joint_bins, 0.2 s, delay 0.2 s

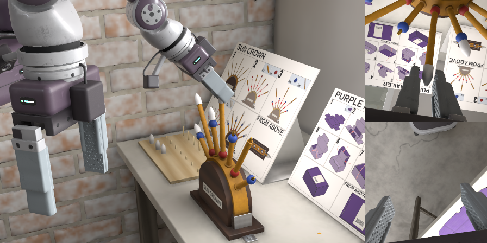R joints -17 20 17 127 0 16 17, 334 -104 1074, 0 0 -100, 0 100 0, 94. L joints 30 6 63 111 11 -41 0, 348 392 1033, 48 43 -77, -67 74 0, 21. Torso joints 872. Base. Camera 653 -516 1317, -37 86 -34, 92 38 -5

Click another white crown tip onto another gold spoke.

128 128 128 128 128 128 129 255 131 116 134 146 128 117 132 57 128 128 128 128
